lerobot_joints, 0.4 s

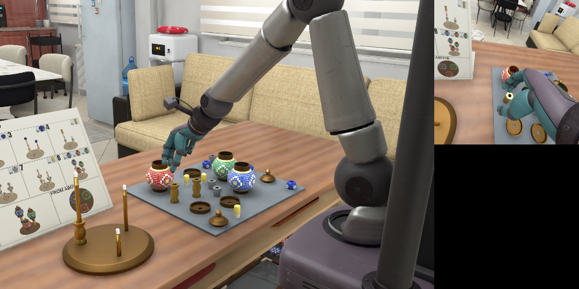R joints -9 22 -12 112 21 5 14, 582 13 146, 17 30 -94, 88 -48 1, 38, tips 15 21 125, 24 73 126, 6 73 125, -10 40 66, -21 39 59. Torso joints 595. Base. Camera -220 772 566, 61 -73 -31, -76 -65 2
{"j1.pos": -9.1, "j2.pos": 21.5, "j3.pos": -12.1, "j4.pos": 112.4, "j5.pos": 21.1, "j6.pos": 5.2, "j7.pos": 14.4, "grip.pos": 39, "thumb_x.pos": 14.9, "thumb_y.pos": 20.6, "thumb_z.pos": 124.5, "index_x.pos": 23.8, "index_y.pos": 73.2, "index_z.pos": 125.6, "middle_x.pos": 6.1, "middle_y.pos": 73.2, "middle_z.pos": 125.3, "ring_x.pos": -9.8, "ring_y.pos": 40.3, "ring_z.pos": 65.7, "little_x.pos": -21.2, "little_y.pos": 39.0, "little_z.pos": 59.3, "t1.pos": 594.7, "forward.pos": 0.0, "left.pos": 0.0, "turn_left.pos": 0.0}

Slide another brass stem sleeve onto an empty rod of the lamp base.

{"j1.pos": 28.8, "j2.pos": 28.3, "j3.pos": 16.0, "j4.pos": 109.1, "j5.pos": 30.9, "j6.pos": 3.4, "j7.pos": -12.4, "grip.pos": 39, "thumb_x.pos": 15.0, "thumb_y.pos": 20.7, "thumb_z.pos": 124.6, "index_x.pos": 23.8, "index_y.pos": 73.3, "index_z.pos": 125.6, "middle_x.pos": 6.1, "middle_y.pos": 73.5, "middle_z.pos": 125.2, "ring_x.pos": -9.9, "ring_y.pos": 40.6, "ring_z.pos": 65.6, "little_x.pos": -20.9, "little_y.pos": 39.1, "little_z.pos": 59.0, "t1.pos": 594.5, "forward.pos": -0.1, "left.pos": 0.2, "turn_left.pos": 0.0}
